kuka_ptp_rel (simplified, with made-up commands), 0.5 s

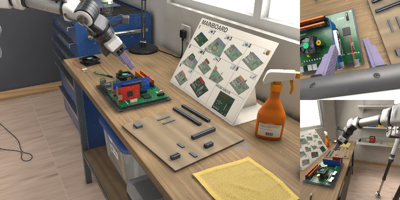R joints -89 108 89 130 -78 -54 130, 701 139 976, 57 -1 -82, -2 -100 0, 50. Torso joints 626. Base. Camera 284 -861 1363, 40 80 -44, 89 -45 -1

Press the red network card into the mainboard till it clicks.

PTP_REL {A1 -0.96, A2 0.81, A3 -2.38, A4 0.29, A5 -2.52, A6 -0.91, A7 0.90}
